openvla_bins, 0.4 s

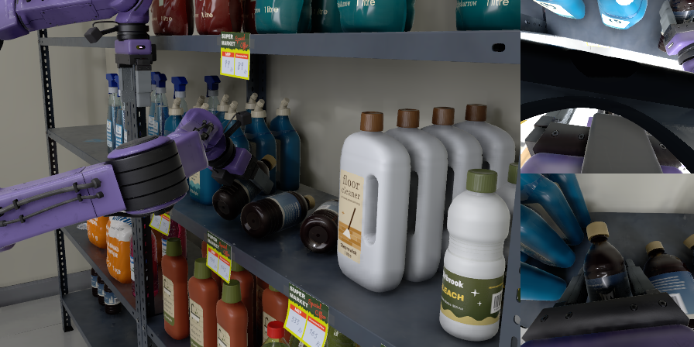R -14 22 1226, 49 47 73, 78 14 -62, 64. L -266 -159 1210, 0 97 23, 52 19 -83, 94. Camera 371, 0 -97 -23

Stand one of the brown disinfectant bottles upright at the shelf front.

117 113 120 168 151 96 148 128 128 128 128 128 128 255
